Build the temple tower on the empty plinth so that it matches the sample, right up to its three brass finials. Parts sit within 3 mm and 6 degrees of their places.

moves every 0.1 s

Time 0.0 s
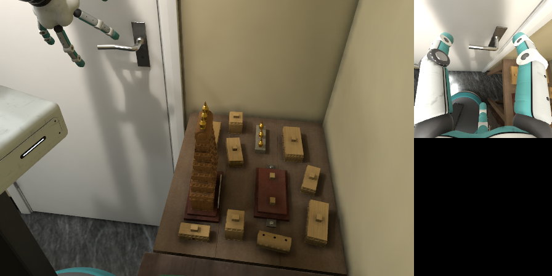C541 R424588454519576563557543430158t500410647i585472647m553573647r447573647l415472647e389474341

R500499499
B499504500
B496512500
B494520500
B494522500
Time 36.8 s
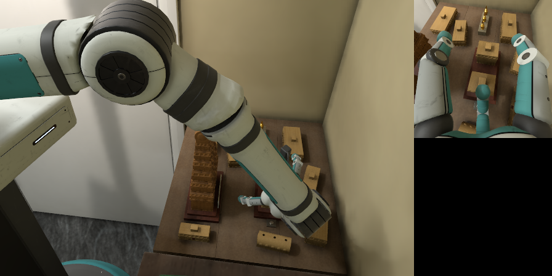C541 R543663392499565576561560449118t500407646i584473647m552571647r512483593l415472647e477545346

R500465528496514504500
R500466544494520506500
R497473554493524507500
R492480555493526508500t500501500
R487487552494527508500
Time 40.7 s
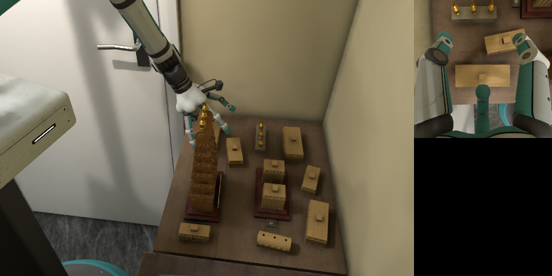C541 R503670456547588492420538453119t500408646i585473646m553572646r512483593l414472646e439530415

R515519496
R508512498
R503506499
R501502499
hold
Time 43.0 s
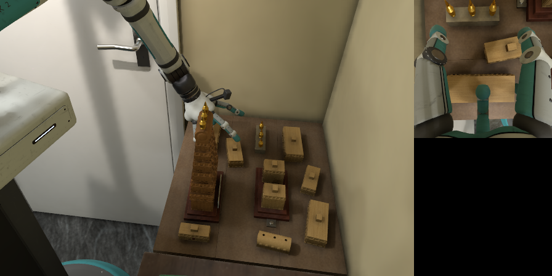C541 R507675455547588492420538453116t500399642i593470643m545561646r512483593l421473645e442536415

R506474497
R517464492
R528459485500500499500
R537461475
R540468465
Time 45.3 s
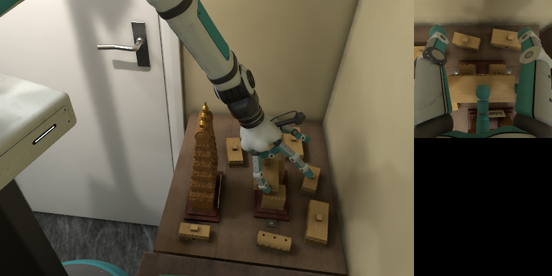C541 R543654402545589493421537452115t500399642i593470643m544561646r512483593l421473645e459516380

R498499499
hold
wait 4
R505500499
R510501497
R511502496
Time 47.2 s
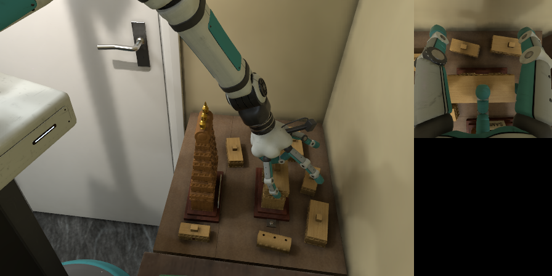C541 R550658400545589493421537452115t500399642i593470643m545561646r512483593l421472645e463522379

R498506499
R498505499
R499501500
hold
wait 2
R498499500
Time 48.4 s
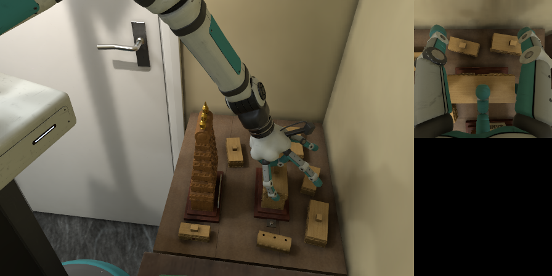C541 R550660400545589493421537452115t500399642i593470643m544561646r512483593l421472645e463524379

hold
Rt500508504i493502503m500499502l501500502
Rm497496503l505501503
Ri494502503m496495504l506502504
R498500499m496495504l506502504
Rl504502503
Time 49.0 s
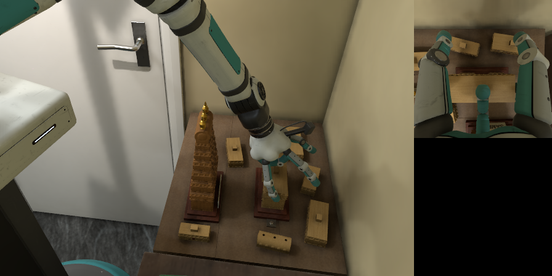C541 R549660400545589494421537452111t500407646i586472646m546562649r512483593l421471647e463524379

Rm497499502l500502502
R499499499
hold
Rm509513495l493498496
Rm510515494l494498496
Rm511515493l494498495
Rm504506497l497499498
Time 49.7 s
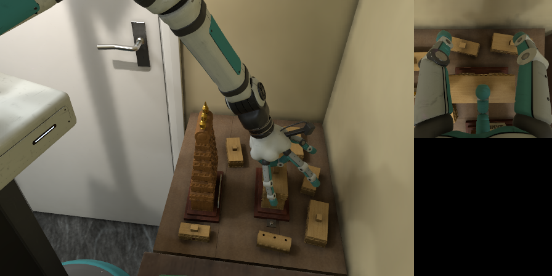C541 R549660400545589493421537452122t500407646i586472646m554575645r512483593l414470645e463524379

Rm500499501l500501501
R499495500m498496502l503502503
R499490501m498496502l502502503
R500478506t500501500l501501502
R502469514
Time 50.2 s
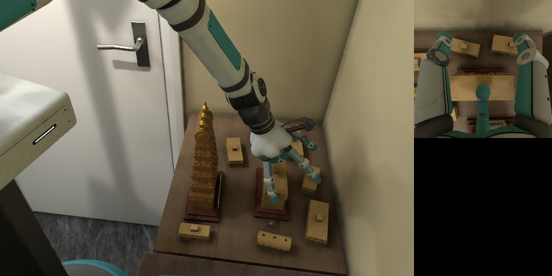C541 R550656401545589494421537452120t500407646i586472646m553574646r512483593l415472646e462521379

R505470535
R508479555500500499500
R507491566500499496500
R505502568499498493500
R504513564499498492500
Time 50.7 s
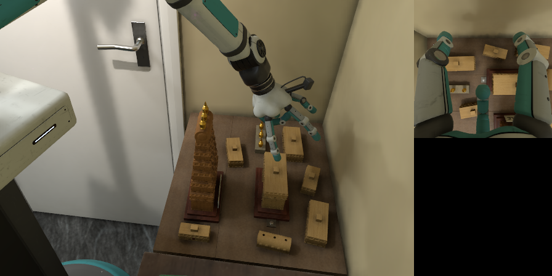C541 R554648429550586494423541450119t500408646i586472646m553573646r512483593l415472647e458526392

R504521556500498493500t500499500
R506525540500498494500
R509523524
R507516509
R504508502501500498500
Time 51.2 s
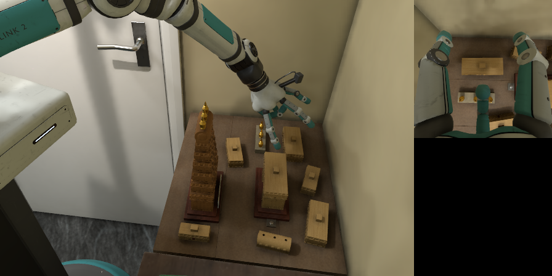C541 R557660448556582494427545448120t500407646i586472646m553573646r512483593l415472647e458545402

hold
hold
hold
hold
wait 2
R505504498
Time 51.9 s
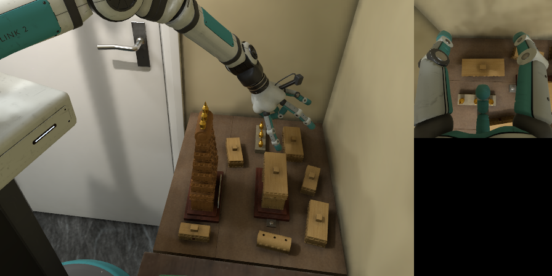C541 R558660449558582494428547449120t500407646i586472646m553573646r512483593l415472647e458546402

R512510498500499500500
R519518496
R523521496
R520522496500500500500
R513518498
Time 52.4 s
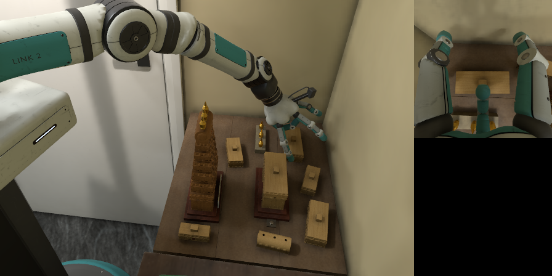C541 R569671447557582494428546448120t500407646i586472646m553573646r512483593l415472647e462564400

R507512499
R503506499
hold
hold
R498498499
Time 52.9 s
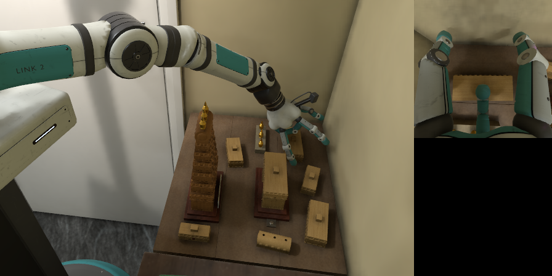C541 R571674447557582494428546448120t500407646i586472646m553573646r512483593l415472647e462572399

hold
Rm499498500l500501499
Rm497496501l503502500
Rm497496501l504502500
Rm496495501l506502501
Rm496495501l506502501
Rm496495500l507502500
Rm496495500l506502500
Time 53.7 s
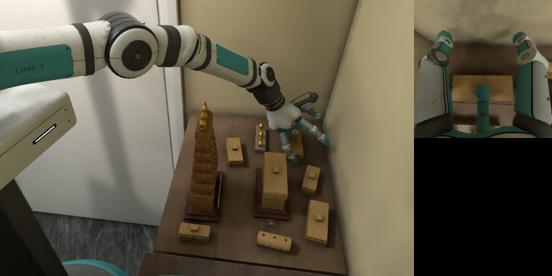C541 R571674447557582495428546448113t500407646i586472646m547565648r512483593l424476647e462572399

Rm497495500l506502500
Rm496495500l507502500
Rm496495500l507502500
Rm496495499l506502499
Rm496495499l507502499
Rt500499500m495494500l509503500
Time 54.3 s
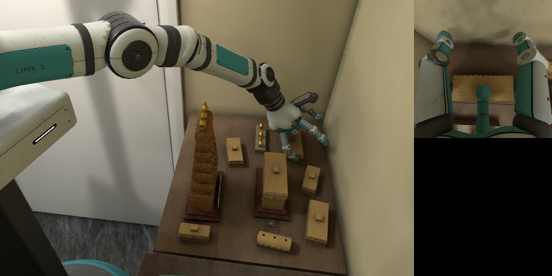C541 R571674447557582494428546448109t500407646i586472646m543559646r512483593l431477646e462572399

Rm493491500l512504500
Rm491489501l515506501
R498497499m489487501l516508501
R498496499m487487501l516510501
hold
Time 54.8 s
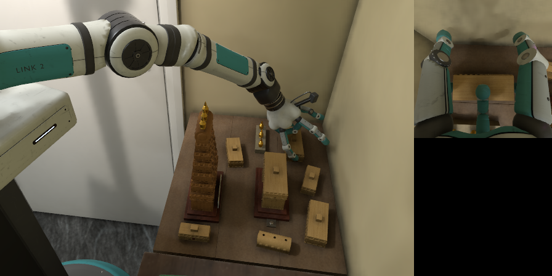C541 R571674447557582495428547448109t500406646i586472646m544558646r512483593l433477646e462571399

hold
hold
R498496499
R498491499
R496480499499500501500
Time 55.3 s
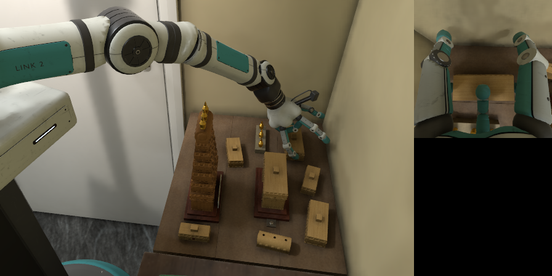C541 R570672447557582494428546448109t500406646i586472646m544558646r512483593l432477646e462570399

R492469499
R484459499498499500500
R475456496497498500500
R470458491497498499500
R468463485497498498500
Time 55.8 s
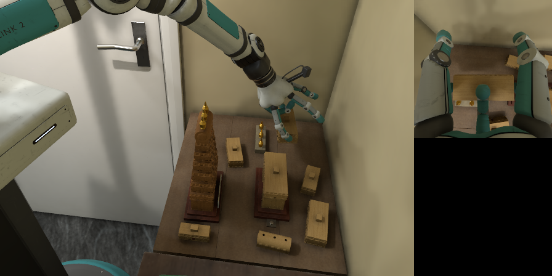C541 R560652445558581493430545444109t500406646i586472646m544558646r512483593l432478646e459542400

R468469474498498498500
R469473463499499498500
R471481451501500498500
R473489442502502500500
R478497437503504502500
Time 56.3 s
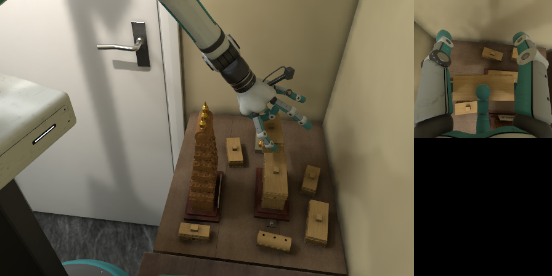C541 R545641421560579494432548444109t500406646i586472646m544558646r512483593l432478646e452515390

R483502439503505502500
R489507451502504502500
R494507467501503502500
R497505482501503502500
R499502492
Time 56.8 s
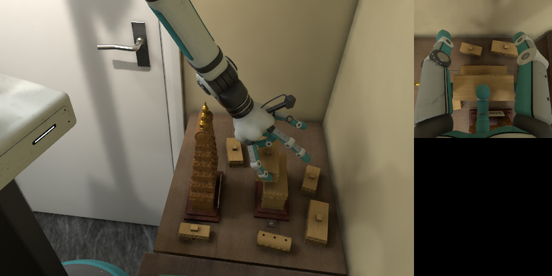C541 R542645402557582493427547450109t500406646i586472646m544558646r512483593l432478646e453509380

R500500497
hold
R498499499
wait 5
R499500499
hold
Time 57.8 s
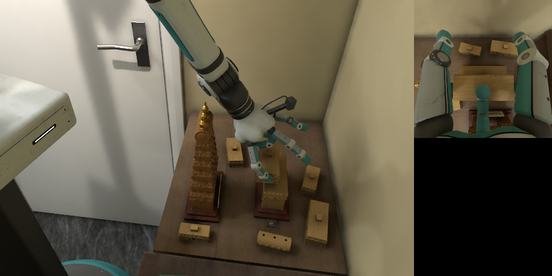C541 R542645402557582493427547451109t500406646i586472646m544558646r512483593l432478646e454510380

hold
hold
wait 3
R503500500
R507501500500500502500
R508502499500500503500
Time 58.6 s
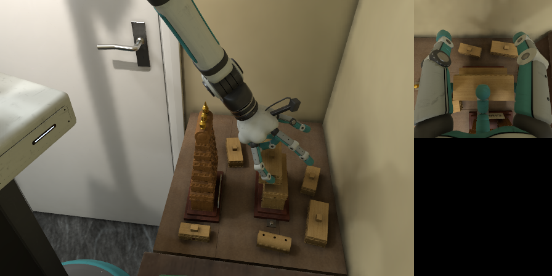C541 R545646402556583493426546451109t500406646i586472646m544558646r512483593l432478646e455511380

R509501499500500502500
R508503499500500502500
R507504499
R505503499
R502502498
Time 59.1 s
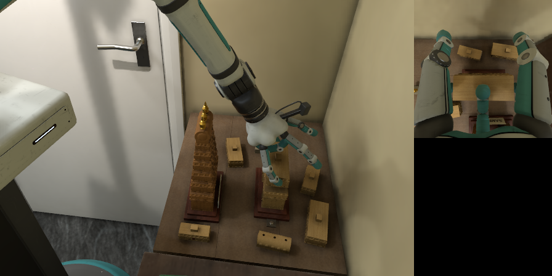C541 R549648402554584493425544450109t500406646i586472646m544558646r512483593l432478646e458515380

R499501499500500500500
R498501499
R498501500
R499503499
R499504499
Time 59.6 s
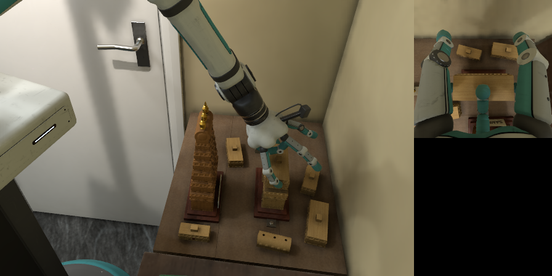C541 R549650402553584493425543450109t500406646i586472646m544558646r512483593l432478646e459516380

R498505499
R498503500
hold
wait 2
Rt500505500i495502500m503505500l494498500
Rt500524507i483506505l493498500
